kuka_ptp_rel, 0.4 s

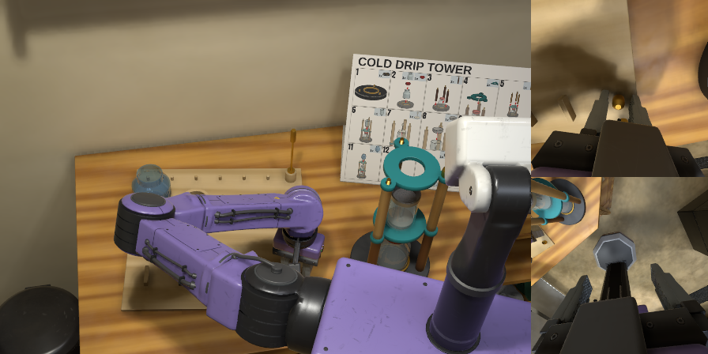R joints 146 42 69 122 101 104 -142, 342 -109 409, 0 0 -100, 0 -100 0, 94. L joints 64 66 86 112 -88 -81 71, 419 279 23, 0 0 -100, -5 -100 0, 34. Torso joints 814. Base. Camera -529 100 1377, 65 17 -74, 28 -96 2

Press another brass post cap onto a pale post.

R: PTP_REL {A1 0.01, A2 0.05, A3 -0.01, A4 0.03, A5 -0.01, A6 0.01, A7 -0.02}
L: PTP_REL {A1 0.07, A2 -0.03, A3 -0.03, A4 0.09, A5 0.07, A6 -0.15, A7 0.14}
L: GRIP(11.7)
